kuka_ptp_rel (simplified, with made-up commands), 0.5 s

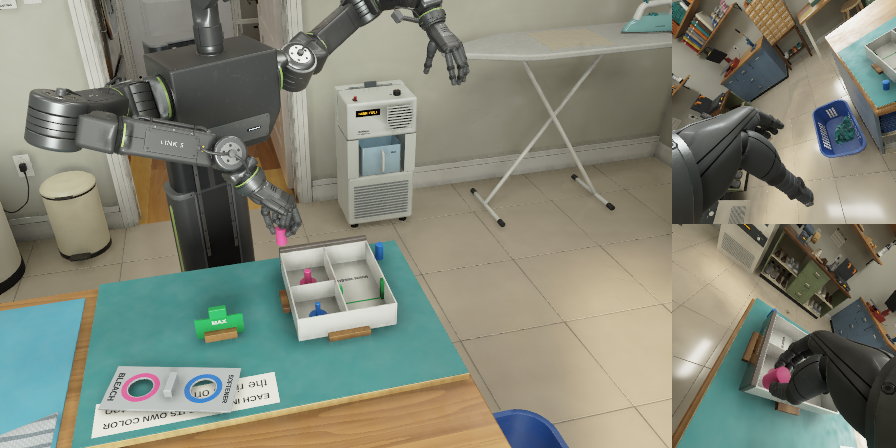R joints 115 43 -121 125 75 -39 39, 436 -63 130, -3 -3 -100, 63 78 -4, 16, tips 13 25 104, 20 53 105, 6 54 105, -9 36 47, -18 35 43. L joints 53 117 -30 118 109 -68 14, 360 441 328, 0 0 -100, -100 0 0, 81, tips 13 10 103, 18 -89 104, 3 -90 105, -11 -90 102, -24 -88 86. Torso joints 746. Base. Camera 1364 -559 797, -70 48 -53, 58 82 -3

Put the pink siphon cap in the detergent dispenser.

R: PTP_REL {A1 -3.76, A2 -7.69, A3 2.25, A4 -6.21, A5 -8.85, A6 -10.03, A7 25.12}
R: GRIP(1.4)
L: PTP_REL {A1 0.19, A2 0.12, A3 -0.61, A4 0.28, A5 -0.15, A6 0.44, A7 0.00}
SET_torso({t1 2.4})
